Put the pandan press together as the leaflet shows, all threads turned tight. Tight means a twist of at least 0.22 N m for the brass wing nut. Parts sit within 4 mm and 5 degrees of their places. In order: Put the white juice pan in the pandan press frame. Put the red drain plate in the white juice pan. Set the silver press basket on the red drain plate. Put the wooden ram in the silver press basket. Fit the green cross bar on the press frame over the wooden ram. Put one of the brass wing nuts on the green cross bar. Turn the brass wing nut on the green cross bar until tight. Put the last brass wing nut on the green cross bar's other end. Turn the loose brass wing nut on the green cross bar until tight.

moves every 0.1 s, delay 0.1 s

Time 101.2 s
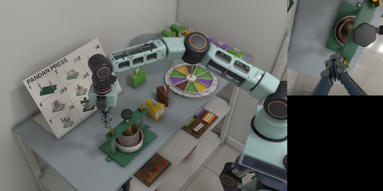C544 R463726445499600499599501490000e546660477

R529500495e515490518
R516500486500499499500e505495504
R504500476500498499500e495499491
R498500470e490501485
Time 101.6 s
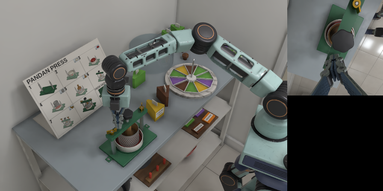C544 R474727443499600500600501492000e552656484

R495500471500498500500
R486500483
R475500495500499500500
R470501502500499500500
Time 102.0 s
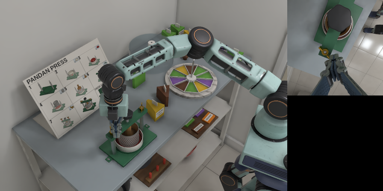C544 R471726432499600500600501494000e547656477

R472501504
R484501513500498501500
R495498521
R500491518
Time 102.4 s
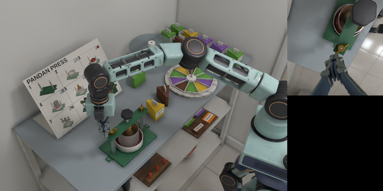C544 R461727434500600500600500496000e542660469

R503484508500500500540e505495505
R513486501500500500540e509492512
R521493499500504500540e514489519
R517497500500523500540e511489513
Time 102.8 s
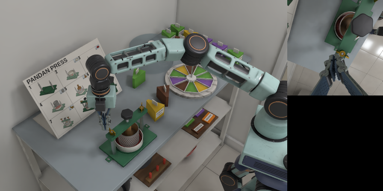C544 R463722438499600499600501497006e544658473

R506499500500544499540e505492502
R500501500500553499534e501493496
R500501500500551499500
R500500500500531500500
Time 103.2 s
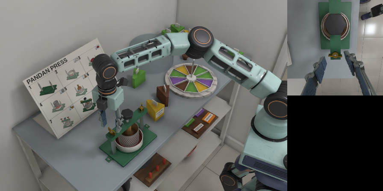C544 R467721438499600500583501444060e547654476

R500500500500511500500
hold
hold
R500506499500495500500
